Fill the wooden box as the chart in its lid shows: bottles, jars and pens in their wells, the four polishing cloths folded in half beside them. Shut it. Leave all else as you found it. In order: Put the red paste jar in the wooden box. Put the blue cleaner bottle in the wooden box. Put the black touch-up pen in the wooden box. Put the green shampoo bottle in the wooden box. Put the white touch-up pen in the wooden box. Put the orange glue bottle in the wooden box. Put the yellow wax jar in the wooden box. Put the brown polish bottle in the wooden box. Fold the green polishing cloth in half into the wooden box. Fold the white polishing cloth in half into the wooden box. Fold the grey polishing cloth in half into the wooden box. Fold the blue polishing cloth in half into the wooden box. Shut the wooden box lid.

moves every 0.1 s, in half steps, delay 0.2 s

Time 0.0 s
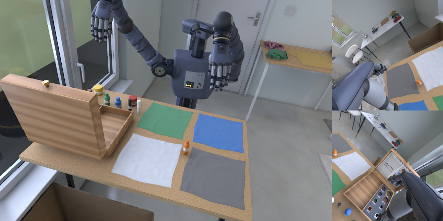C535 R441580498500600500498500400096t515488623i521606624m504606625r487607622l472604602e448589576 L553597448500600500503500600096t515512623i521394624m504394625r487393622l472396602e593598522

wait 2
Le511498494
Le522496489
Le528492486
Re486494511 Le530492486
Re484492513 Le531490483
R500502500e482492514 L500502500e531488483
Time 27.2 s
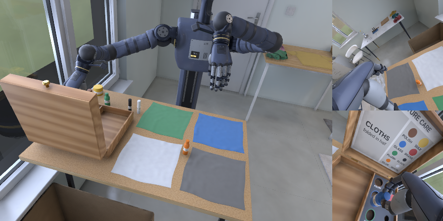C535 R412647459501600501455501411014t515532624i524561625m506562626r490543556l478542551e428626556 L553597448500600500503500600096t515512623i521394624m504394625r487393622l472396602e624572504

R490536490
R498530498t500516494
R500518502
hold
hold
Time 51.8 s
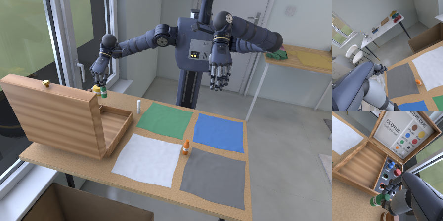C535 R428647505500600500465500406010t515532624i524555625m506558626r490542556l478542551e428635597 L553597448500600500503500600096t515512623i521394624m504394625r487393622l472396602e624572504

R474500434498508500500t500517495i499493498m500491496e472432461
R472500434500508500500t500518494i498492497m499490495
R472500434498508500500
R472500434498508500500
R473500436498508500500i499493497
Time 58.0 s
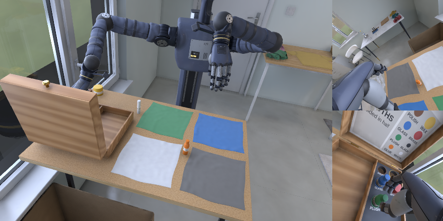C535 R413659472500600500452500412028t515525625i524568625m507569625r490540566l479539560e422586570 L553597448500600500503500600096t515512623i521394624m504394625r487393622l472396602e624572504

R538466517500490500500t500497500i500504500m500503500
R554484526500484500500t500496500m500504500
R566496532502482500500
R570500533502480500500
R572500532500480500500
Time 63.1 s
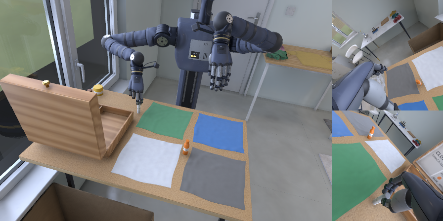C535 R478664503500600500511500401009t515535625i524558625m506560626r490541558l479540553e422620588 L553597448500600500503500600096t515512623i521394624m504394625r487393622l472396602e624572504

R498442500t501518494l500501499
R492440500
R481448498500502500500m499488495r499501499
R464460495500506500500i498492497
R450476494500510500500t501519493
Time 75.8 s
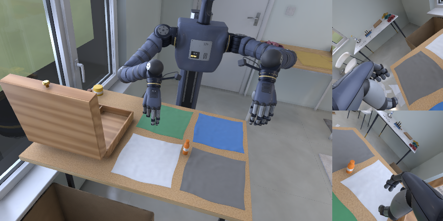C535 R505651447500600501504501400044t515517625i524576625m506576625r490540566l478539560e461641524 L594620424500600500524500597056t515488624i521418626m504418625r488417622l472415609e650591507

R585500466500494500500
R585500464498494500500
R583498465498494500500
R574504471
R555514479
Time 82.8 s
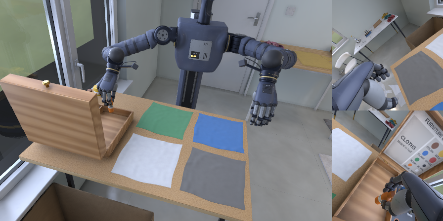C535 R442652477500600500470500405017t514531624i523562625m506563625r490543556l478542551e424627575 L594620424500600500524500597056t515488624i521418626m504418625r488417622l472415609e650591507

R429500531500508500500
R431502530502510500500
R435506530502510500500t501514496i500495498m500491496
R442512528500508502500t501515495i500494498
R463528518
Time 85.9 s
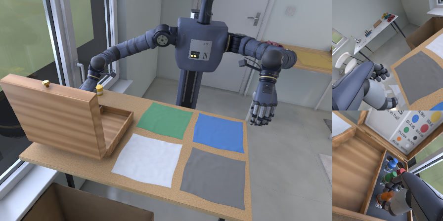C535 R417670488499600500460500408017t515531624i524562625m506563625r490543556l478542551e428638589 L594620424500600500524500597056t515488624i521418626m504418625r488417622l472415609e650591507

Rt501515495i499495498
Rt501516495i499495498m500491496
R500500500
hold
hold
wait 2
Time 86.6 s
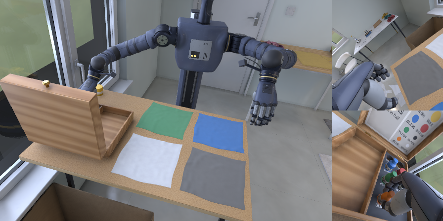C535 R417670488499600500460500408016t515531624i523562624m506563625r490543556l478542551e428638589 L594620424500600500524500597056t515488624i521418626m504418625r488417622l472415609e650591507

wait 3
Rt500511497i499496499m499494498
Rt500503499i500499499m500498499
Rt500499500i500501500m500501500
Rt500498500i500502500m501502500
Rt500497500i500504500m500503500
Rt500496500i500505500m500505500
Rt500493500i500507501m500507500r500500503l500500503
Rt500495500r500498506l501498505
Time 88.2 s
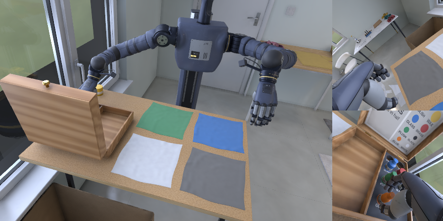C535 R417670488499600500460500408035t515522624i524572625m507572625r490540564l478540557e428638589 L594620424500600500524500597056t515488624i521418626m504418625r488417622l472415609e650591507

hold
Rl501500501
R500496500
R500486500l500499501
R500472500
R500454500
R501438504500500498500
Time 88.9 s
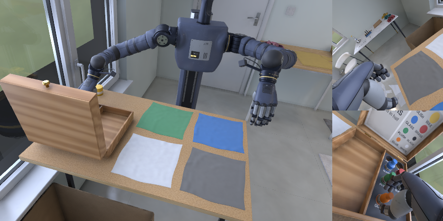C535 R417667488499600500460500408036t515522624i524572625m507572625r490540566l478539560e427637589 L594620424500600500524500597056t515488624i521418626m504418625r488417622l472415609e650591507

R499436515500502498500l501500500
R498446531500506500500t500494500i500505500m499506500
R496464552500514500500t500486500i500514500m499514500
R495482568502522500500t500479500i500521500m500521500
R492494579502524500500
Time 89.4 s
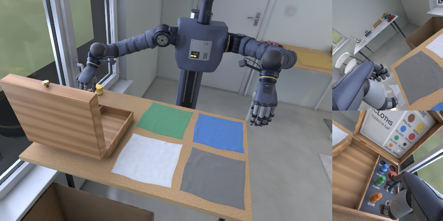C535 R417652495500600499455499411047t515516624i524578625m506579625r490540566l479539560e427636591 L594620424500600500524500597056t515488624i521418626m504418625r488417622l472415609e650591507

R493498585500524500500
R493502587502524500500
R494502589502524500500
R491502587502526500500
R491502587502526500500e536524548
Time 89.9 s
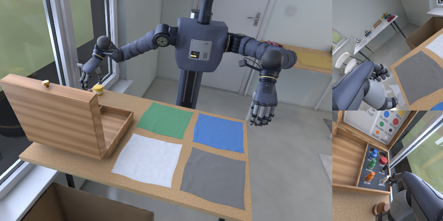C535 R415651517500600499436499423080t514500624i524594625m507594625r490540566l479539560e436647603 L594620424500600500524500597056t515488624i521418626m504418625r488417622l472415609e650591507

R493502587502524500500
R494502583502522500500
R495510566502518500500
R495518546502514500500
R497524523
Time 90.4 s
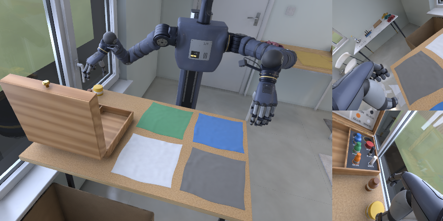C535 R413652539500600499421500438080t514499624i524594625m507594625r490540566l479539560e447654615 L594620424500600500524500597056t515488624i521418626m504418625r488417622l472415609e650591507

R499524506
hold
R502504500
hold
R500500500
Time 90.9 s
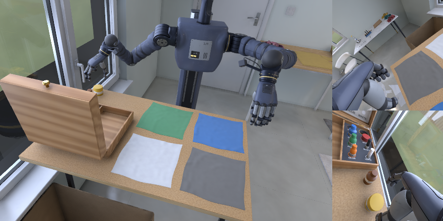C535 R413656542500600500419500441080t514499624i524594625m507594625r490540566l479539560e451656618 L594620424500600500524500597056t515488624i521418626m504418625r488417622l472415609e650591507

hold
Rt501502500i500499500m500499500
R500504500t501504500i500498500m500498500
R498512502t501510501i500495501m500495501r500500499l500500499
R497522505t500505500i500497500m500498500r500501500l500501500
R497532505t500509500i500495500m500495500r500501498l500501498
R497540505t499496500i500500499m500499500r500500501l500500501
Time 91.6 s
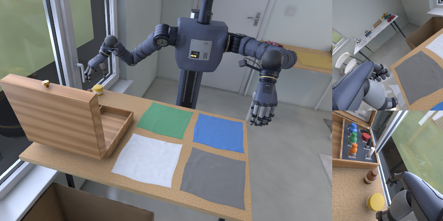C535 R412659542500600500419500441069t516507625i524590626m507591625r490540565l479539559e453657619 L594620424500600500524500597056t515488624i521418626m504418625r488417622l472415609e650591507

R496546503i500501500
R498544502
R500538500m500501500
R502528500
R500520500
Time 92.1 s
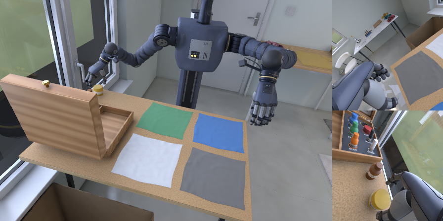C535 R412670543500600500419500441072t515503625i524590625m507590625r490540566l479539560e459661622 L594620424500600500524500597056t515488624i521418626m504418625r488417622l472415609e650591507

R500512500
hold
hold
Rt501503500i500495500m500495500
Rt501510500i500488500m500488500
Rt500510500i500488500m500488500
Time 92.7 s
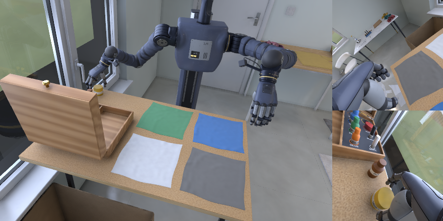C535 R412673543500600500419500441072t515503625i524590625m507590625r490540566l479539560e461662622 L594620424500600500524500597056t515488624i521418626m504418625r488417622l472415609e650591507

Rt500510500i500490500m500490500
Rt500508500
Rt500503499i500498499m500498499r500500499l500500499
Rt501511498i499495499m500495498r500500497l500500497
Rt501519497i499491498m499491497l501500497
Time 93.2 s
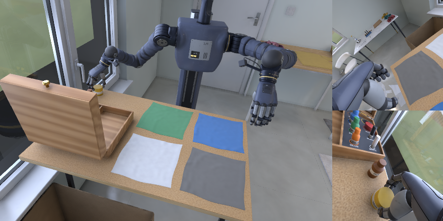C535 R412673543500600500419500441049t515513625i524577626m507577626r490540566l479539560e461662622 L594620424500600500524500597056t515488624i521418626m504418625r488417622l472415609e650591507

Rt501520497i499491499m499491498r500500497
Rt501522496i499487498m500488497r500500497l501501497
Rm500487497r500500497
Rr500500497l500500498
Rm500488497r500500497l500500498
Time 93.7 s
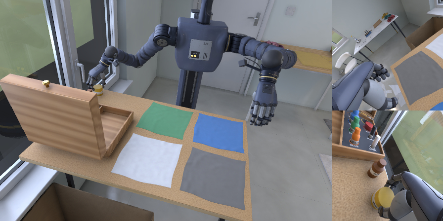C535 R412673543500600500419500441047t515514624i524576625m506576625r490540562l479540556e461662622 L594620424500600500524500597056t515488624i521418626m504418625r488417622l472415609e650591507

hold
Rt501521497i499490499m500490498r500501498l500501498e507510493
Re514522479
Re518530470
R500492500t501519497r499501498l500501499
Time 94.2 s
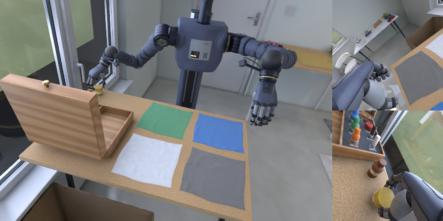C535 R412673543500600500419500441047t515514624i524575626m506576625r491541558l479541552e463664620 L594620424500600500524500597056t515488624i521418626m504418625r488417622l472415609e650591507

R500480500t501518497i499491498
R500464502t501517498m500491498l500501499e474484501
R500448500t501516498r500502499
R500436500i499492499
R500426500
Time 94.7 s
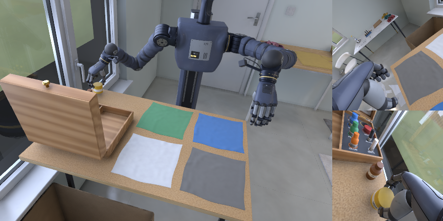C535 R412666543500600500419500441047t515513624i524575625m507576625r490542556l478542551e459664617 L594620424500600500524500597056t515488624i521418626m504418625r488417622l472415609e650591507

R500426498t502518498e456480464
R499430494e455480458
R496442482
R494456469500496500500t501516498
R489472453500494500500m499492498
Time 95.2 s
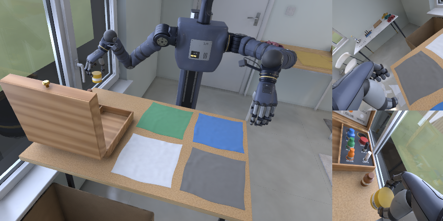C535 R411648541500600500419500441047t515513625i524575626m507576626r490543556l478542551e447658608 L594620424500600500524500597056t515488624i521418626m504418625r488417622l472415609e650591507

R486486440500492500500
R484496430500492500500
R483498428500492500500m500492498
R483498428500492500500
R483498428498490500500
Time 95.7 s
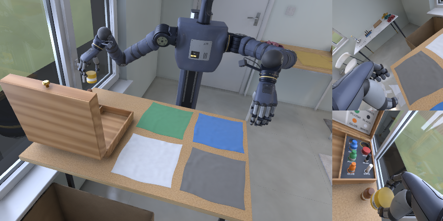C535 R407644525501600501424501435047t515513625i524575626m506576626r490543556l478542551e437649599 L594620424500600500524500597056t515488624i521418626m504418625r488417622l472415609e650591507

R483500426498490500500
R481500426498492502500e471460469
R481498426498492502500e473458469
R483498426498492500500e475454466
R485498426498492500500e477452466
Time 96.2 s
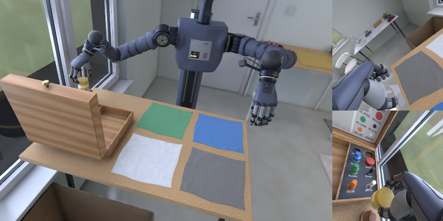C535 R402644505500600501429501429047t515513625i524575626m506576626r490543556l478542551e428639589 L594620424500600500524500597056t515488624i521418626m504418625r488417622l472415609e650591507

R485500426498490500500e479448466
R483500426498490500500e480444463
R483498426496492501500e484442460
R484498430496492501500e491456455
R485498434498492500500e505490442
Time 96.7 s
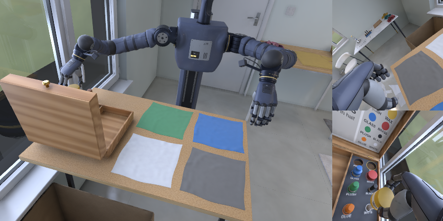C535 R397644485500600501435501424047t515513625i524575626m506576626r490543556l478542551e422623578 L594620424500600500524500597056t515488624i521418626m504418625r488417622l472415609e650591507

R484500432498492498500e516514427
R485500427498492500500
R485500424498490500500
R486498423498490500500
R488498423498490502500
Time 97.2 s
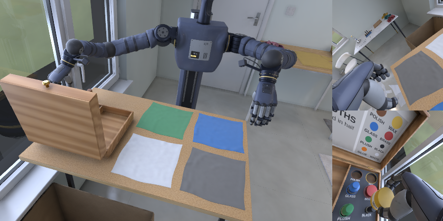C535 R392644467501600501441501419047t515513625i524575626m506576626r490543556l478542551e427624558 L594620424500600500524500597056t515488624i521418626m504418625r488417622l472415609e650591507

R486498423498492502500
R487502427498492502500t500516498
R489512437498490502500
R494526450498492502500
R497542466
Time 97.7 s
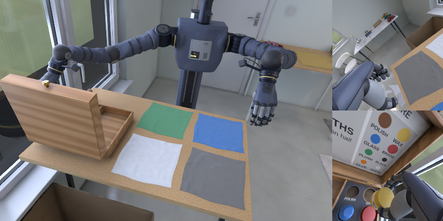C535 R388645448501600501448501415047t515513625i524575626m506576626r490543556l478542551e437617536 L594620424500600500524500597056t515488624i521418626m504418625r488417622l472415609e650591507

R500554480
R500556490
R501548496
R502534500
R502522500
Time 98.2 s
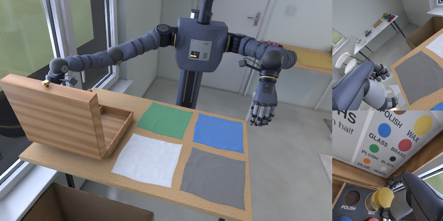C535 R387659443500600500449500414047t515513625i524575626m506576626r490543556l478542551e441618530 L594620424500600500524500597056t515488624i521418626m504418625r488417622l472415609e650591507

hold
R502500500
hold
hold
hold
R500504502
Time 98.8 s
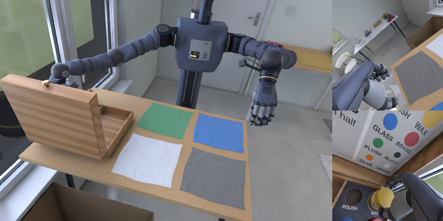C535 R387662443500600500449500414047t515513625i524575626m506576626r490543556l478542551e442619531 L594620424500600500524500597056t515488624i521418626m504418625r488417622l472415609e650591507

R500508502
R500508500
R500508500
R500508500
R500510502
R500508500
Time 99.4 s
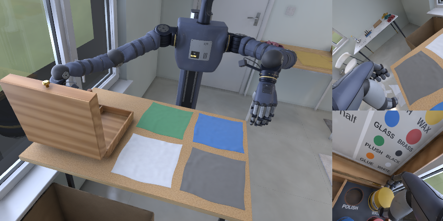C535 R387664443500600500449500414047t515513625i524575626m506576626r490543556l478542551e442620531 L594620424500600500524500597056t515488624i521418626m504418625r488417622l472415609e650591507

R500508500
R502508500
R500510502
R500510502
R500510500
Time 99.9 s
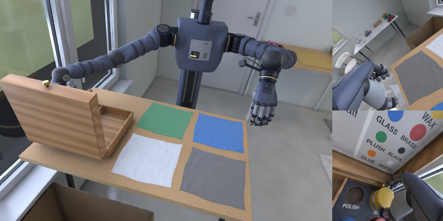C535 R387667443500600500449500414047t515513625i524575626m506576626r490543556l478542551e442621530 L594620424500600500524500597056t515488624i521418626m504418625r488417622l472415609e650591507

R500508500
R500508500
R500510502
R500508502
R500506500
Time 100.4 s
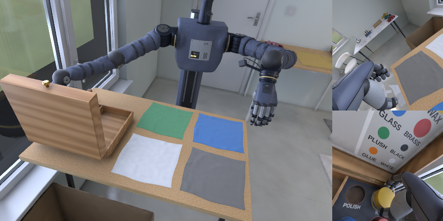C535 R387670443500600500449500414047t515513625i524575626m506576626r490543556l478542551e443622530 L594620424500600500524500597056t515488624i521418626m504418625r488417622l472415609e650591507

hold
hold
R502500500t501514498i499494499m500493498
Rt500506500i500498500m500497500
Rt500499500i500501500m500501500
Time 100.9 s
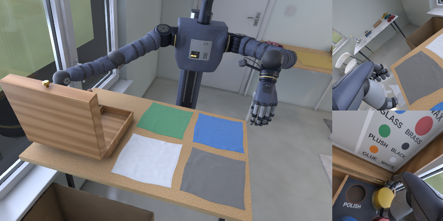C535 R387670443500600500449500414047t514513625i523575625m506575625r490543556l478542551e443622530 L594620424500600500524500597056t515488624i521418626m504418625r488417622l472415609e650591507

Rt500499500i500502500m500502500
Rt500498500i500504500m500503500
Rt500497500i500505500m500504500
Rt501497500i500509500m500506500r500498504l501498502
Rt501499500i501510500l501498503
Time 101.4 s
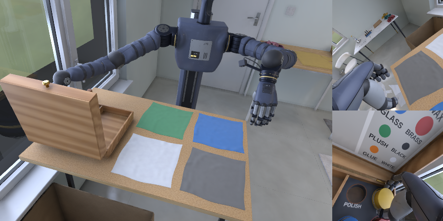C535 R387670443500600500449500414052t514510625i523575625m506578626r490543556l478542551e443622531 L594620424500600500524500597056t515488624i521418626m504418625r488417622l472415609e650591507

Rt501502500i501511500r500498507l500498506
Ri501512500
R497500496i501512500r500500504l500499503
R497492496t500501500i501513500r500500502l501500502
R500482498r500500502
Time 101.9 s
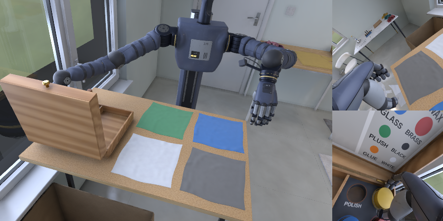C535 R387670444500600500449500414056t515510625i523580625m506583626r490541563l478539557e443622530 L594620424500600500524500597056t515488624i521418626m504418625r488417622l472415609e650591507

R500460498i501505500l500500502
R500444500r500500501
R501438506i500497501l500500501
R505440513i499495501
R506454527i499495500
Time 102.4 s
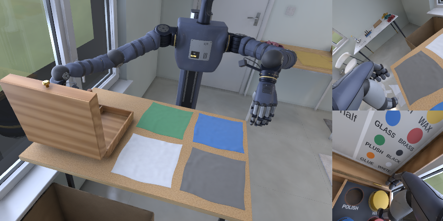C535 R387661443500600500449500414060t515510625i524588625m506583626r490541565l478539560e441619531 L594620424500600500524500597056t515488624i521418626m504418625r488417622l472415609e650591507

R509470545t500502500i500499500m500497500
R514486560500502498500t500504500i500493500m500495500
R518494570t500504500i500495500m500495500e457528588
R519498574t500504500m500495500e458514594
R519500574t500504500i500496500
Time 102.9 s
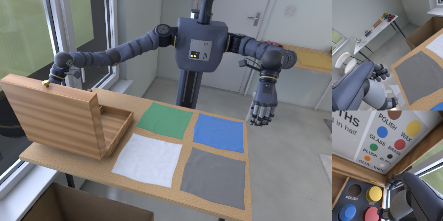C535 R390652454500600500448500415052t515513625i524581626m506580626r490541566l479539560e432626548 L594620424500600500524500597056t515488624i521418626m504418625r488417622l472415609e650591507

R519502574500502500500t500504500
R519502574t500504499i500497499m500497499l500500499
R518500570502502498500t500501500i500499500m500499500l501500500
R519498563e485486568
R519500563m500501500e498516560
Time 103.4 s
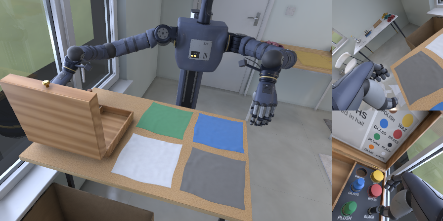C535 R395652474499600499447499415041t515519624i524575625m506574625r490541566l478539559e423623573 L594620424500600500524500597056t515488624i521418626m504418625r488417622l472415609e650591507

R520502567e510540557
R517500572
R515500576502502498500
R517502576
R517500574500502500500
